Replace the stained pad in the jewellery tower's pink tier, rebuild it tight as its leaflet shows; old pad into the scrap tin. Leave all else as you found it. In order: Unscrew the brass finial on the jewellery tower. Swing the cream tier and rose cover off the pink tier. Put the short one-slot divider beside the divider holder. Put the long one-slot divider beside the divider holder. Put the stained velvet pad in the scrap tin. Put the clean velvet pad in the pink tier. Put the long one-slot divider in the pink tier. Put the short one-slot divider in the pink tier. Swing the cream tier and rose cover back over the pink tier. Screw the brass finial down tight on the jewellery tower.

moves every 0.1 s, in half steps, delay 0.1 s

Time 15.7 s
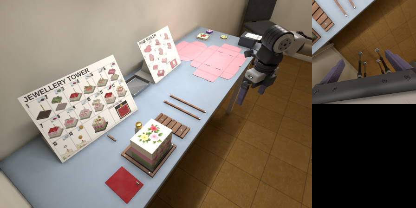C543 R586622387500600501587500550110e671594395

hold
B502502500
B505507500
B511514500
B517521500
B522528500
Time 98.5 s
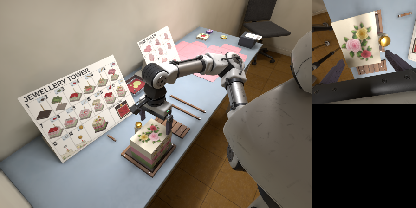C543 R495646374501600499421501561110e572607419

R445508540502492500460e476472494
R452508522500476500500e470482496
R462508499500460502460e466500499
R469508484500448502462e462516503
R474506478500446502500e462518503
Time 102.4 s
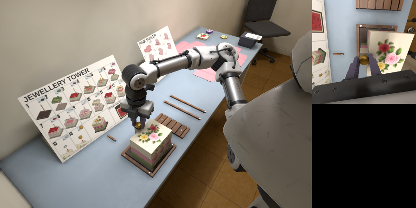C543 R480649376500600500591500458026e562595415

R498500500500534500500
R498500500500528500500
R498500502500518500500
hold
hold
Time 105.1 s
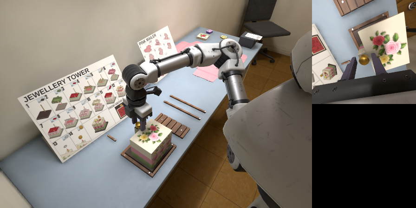C543 R480649376500600500569500428040e562591413

R500500500500452500500
R500500500500448500500
R500500500500452500500
R500500500500464500500
R500500500500476500460e500504502
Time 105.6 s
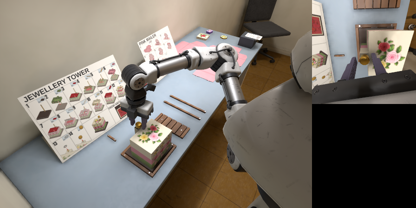C543 R480649376500600500592500460040e561597416

R500500500500488500500
hold
hold
hold
hold
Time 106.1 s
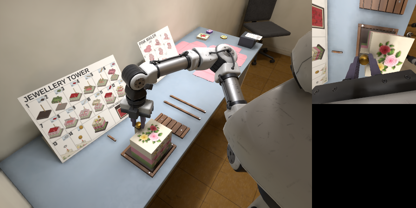C543 R480649376500600500596500471025e561597416

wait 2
R500500500500508500500
R500500500500516500500
R500500500500520500500
R500500502500520500500
hold
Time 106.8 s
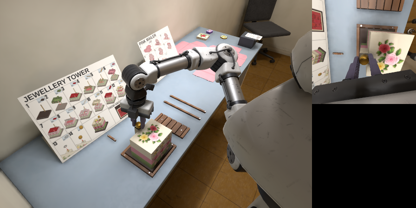C543 R480649376500600500593500463025e561596416

hold
R498500500
hold
R498500500500502500535
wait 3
R500500500
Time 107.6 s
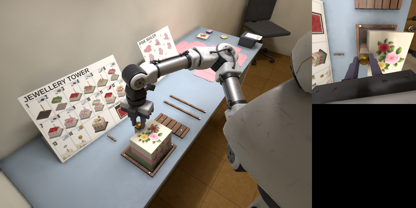C543 R480649376500600500591500459035e561596416

hold
hold
hold
R500484500
R500466500
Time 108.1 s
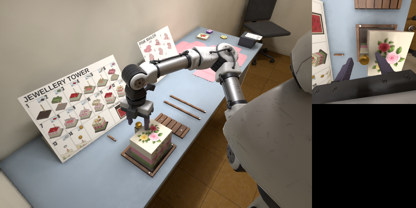C543 R480648376500600500591500459060e561596415

R500452500
R508450497500498500500
R539452483500484500500
R577456466500468500540
R598456455500460500540e564500499
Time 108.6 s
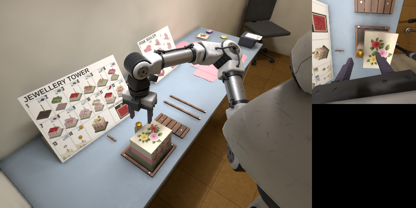C543 R485637374500600500594500466060e564592414

R600454453500458500540e562502499
R589456459500462498540
R575464466500470498539
R552476476498478498500
R533484484498486498500
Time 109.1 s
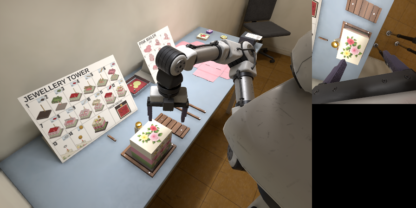C543 R507626363499600501600501496108e577593414

R517492493
R506498496500498500500
hold
hold
hold
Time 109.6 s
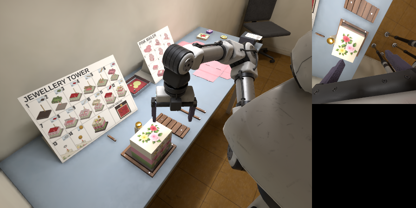C543 R510625362500600500600500501110e579594414

hold
hold
hold
hold
hold
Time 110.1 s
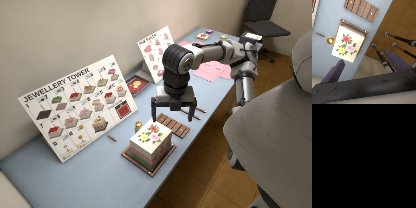C543 R510625362500600500600500501110e579594414

hold
hold
hold
hold
hold
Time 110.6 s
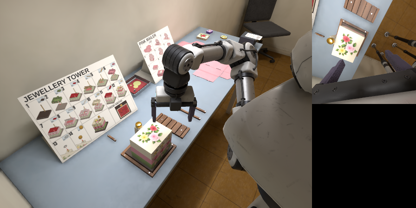C543 R510625362500600500600500501110e579594414

done
